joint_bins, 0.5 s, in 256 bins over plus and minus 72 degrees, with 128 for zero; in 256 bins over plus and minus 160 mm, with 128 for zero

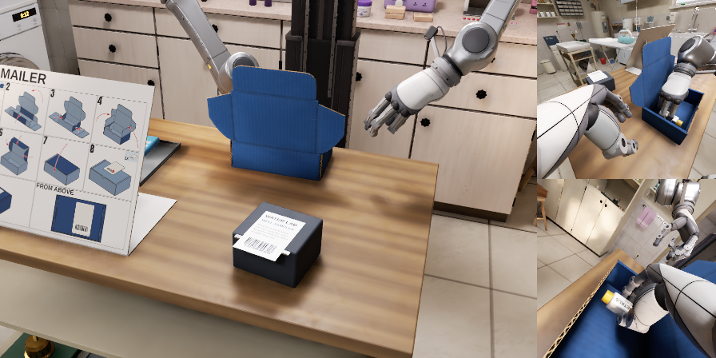R joints 75 22 -120 76 25 14 51, 575 100 826, 0 18 -98, 0 98 18, 22, tips 15 31 134, 26 69 135, 7 69 135, -11 47 60. L joints 79 68 -127 95 31 20 88, 604 273 938, -25 -43 -87, -87 50 1, 42, tips 14 -22 134, 25 -80 135, 7 -79 135, -10 -44 72. Torso joints 825. Base. Camera 1655 340 1410, -82 -24 -51, -29 96 1

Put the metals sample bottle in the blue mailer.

137 134 128 140 128 125 132 65 128 118 130 129 134 129 128 132 129 128 128 128 128 128 128 128 128 128 128 102 128 128 128 128 128 128 128 128 128 128 128 128 128 128 128 128
